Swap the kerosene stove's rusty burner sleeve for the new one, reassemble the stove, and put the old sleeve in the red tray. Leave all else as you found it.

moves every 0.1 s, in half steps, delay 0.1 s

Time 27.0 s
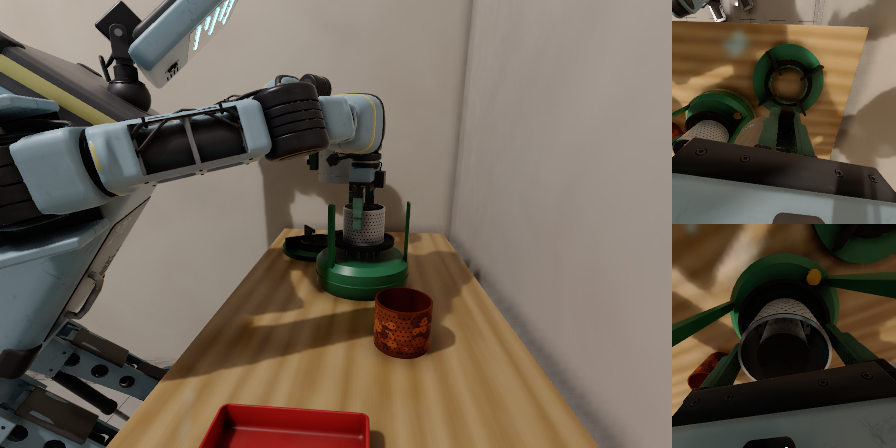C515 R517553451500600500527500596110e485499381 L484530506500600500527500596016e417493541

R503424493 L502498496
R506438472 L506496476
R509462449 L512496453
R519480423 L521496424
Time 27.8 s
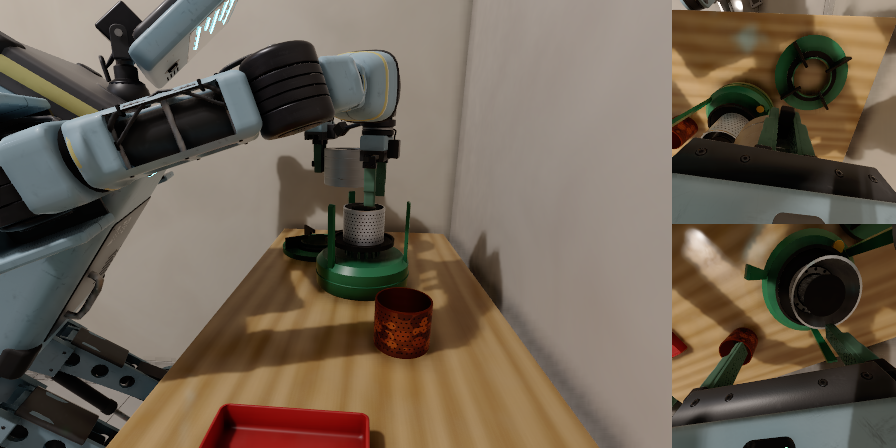C515 R522536430500600500527500596110e487490362 L490529485500600500527500596016e429490530

R522502401e501504415 L527500396e551490431
R524512401e497510418 L524508406e545494434
R522526407e495516423 L519518423e535500446
R515550421e495526432 L512542453
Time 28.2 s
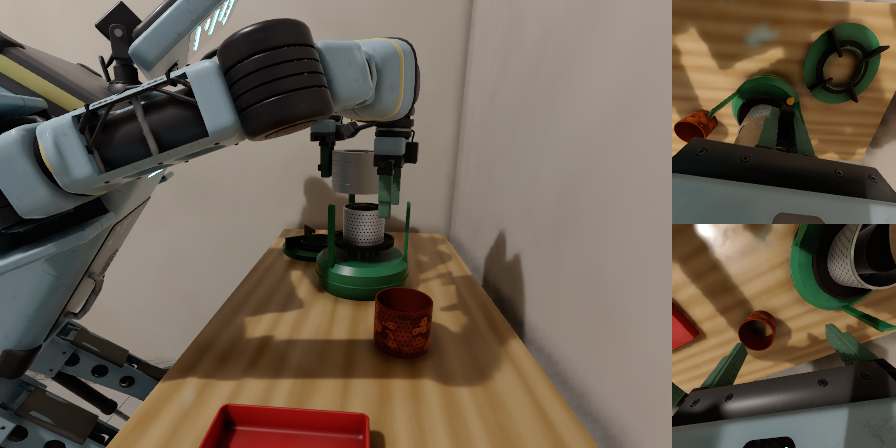C515 R527537408500600500527500596110e487491343 L495530463500600500527500596016e440487516

R511570435e498536445 L505566478
R511580446e499540453 L502580495
R511578455e498534464 L500578500
R507564464 L500566500
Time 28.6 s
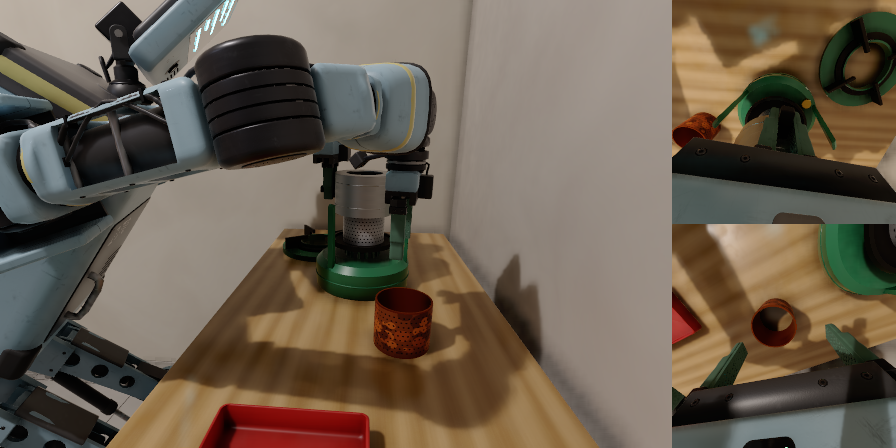C515 R530551393500600500527500596110e486498329 L497543456500600500527500596016e444493513

R504544476 L500552500
R501522487 L500528500
hold
R500500500
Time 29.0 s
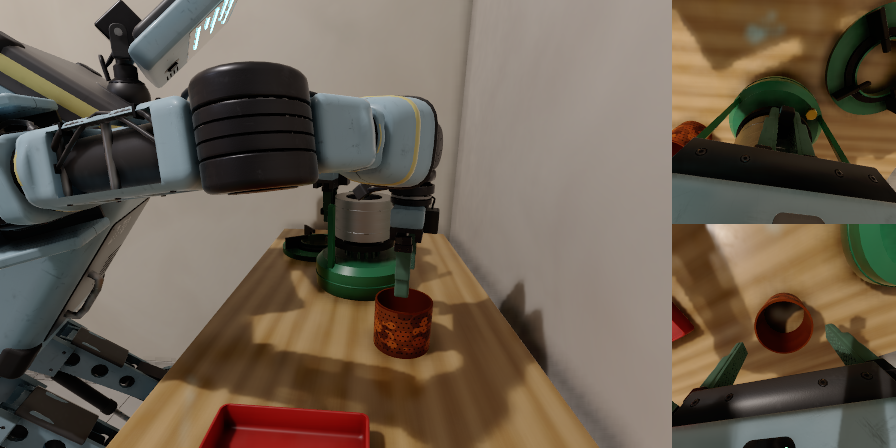C515 R531561387500600500527500596110e486502325 L497555456500600500527500596016e445498514

hold
R500500500
L500504500500500500500
L498508499
L498510499
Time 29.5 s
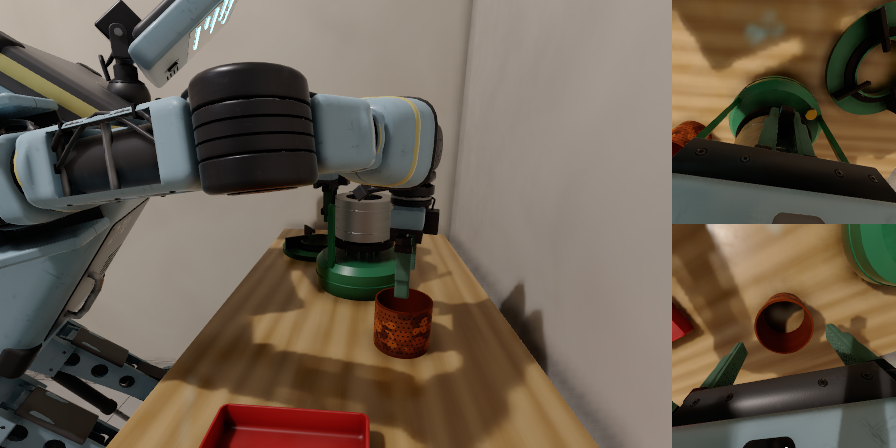C515 R531562387500600500527500596110e486502325 L497555456500600500527500596016e445498514

L500510500
L500510500
L500510500
L500510500
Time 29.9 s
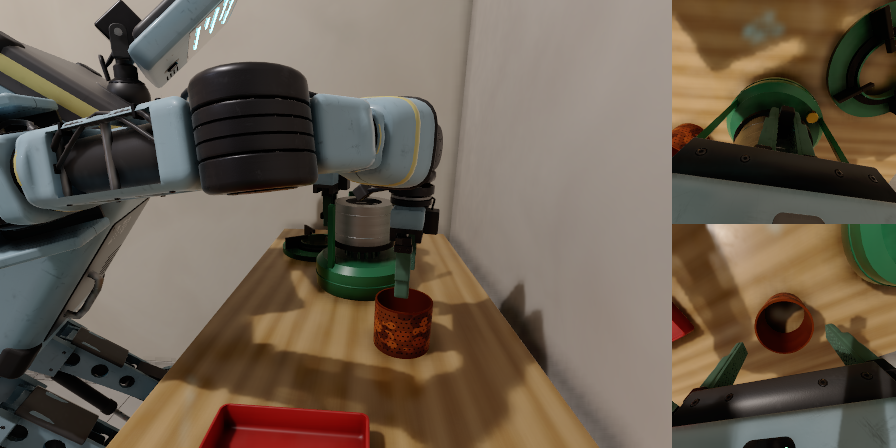C515 R531562387500600500527500596110e486502325 L497558456500600500527500596016e445500514

L500508500
L500498500
hold
hold
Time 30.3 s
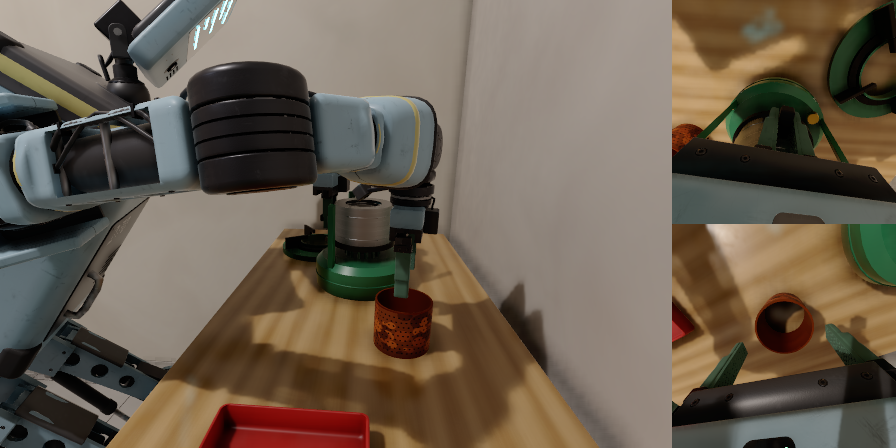C515 R531561387500600500527500596110e486502325 L497558456500600500527500596016e445500514

hold
hold
hold
R500518500 L500498500500500500526
R500536500
